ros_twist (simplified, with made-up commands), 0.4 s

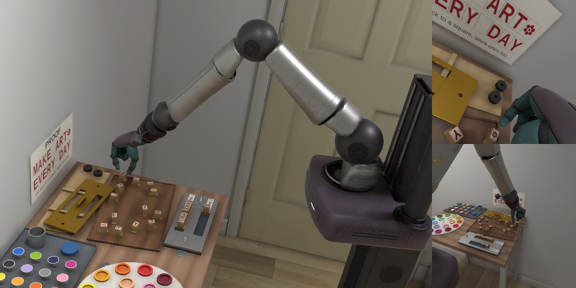R 641 -211 50, 0 0 -100, 89 -46 0, 13, tips 15 27 125, 16 66 126, 6 43 74, -10 40 66, -21 40 59. Base. Camera 533 1216 1005, -9 -86 -51, -99 2 14

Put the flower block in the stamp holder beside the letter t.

twist: {linear: {x: 0.003, y: 0.002, z: -0.018}, angular: {x: -0.02, y: -0.01, z: 0.00}}
gripper: {position: 0.013}
thumb: {thumb_x: 0.000, thumb_y: 0.000, thumb_z: 0.000}
index: {index_x: 0.000, index_y: 0.000, index_z: 0.000}
middle: {middle_x: 0.000, middle_y: 0.000, middle_z: 0.000}
ring: {ring_x: 0.000, ring_y: 0.000, ring_z: 0.000}
little: {little_x: 0.000, little_y: 0.000, little_z: 0.000}
cmd_vel: {linear: {x: 0.000, y: 0.000}, angular: {z: 0.000}}
